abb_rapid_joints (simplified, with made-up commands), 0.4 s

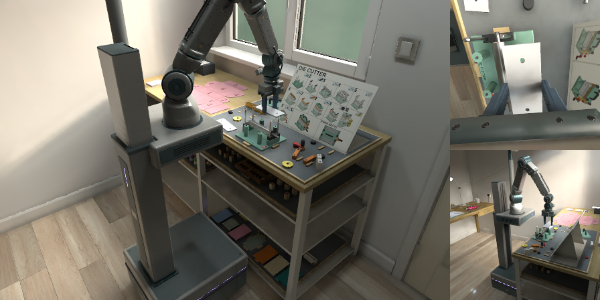R joints 36 28 25 126 -23 30 -83, 449 -99 152, 1 0 -100, 100 0 1, 53. Torso joints 587. Base. Camera -501 -1021 738, 51 68 -52, 79 -61 -2
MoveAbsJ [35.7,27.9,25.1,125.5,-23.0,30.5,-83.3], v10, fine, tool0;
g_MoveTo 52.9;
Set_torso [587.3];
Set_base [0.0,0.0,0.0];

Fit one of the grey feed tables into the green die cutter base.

MoveAbsJ [31.4,33.8,20.1,126.0,-27.6,24.1,-79.0], v150, fine, tool0;
g_MoveTo 42.9;
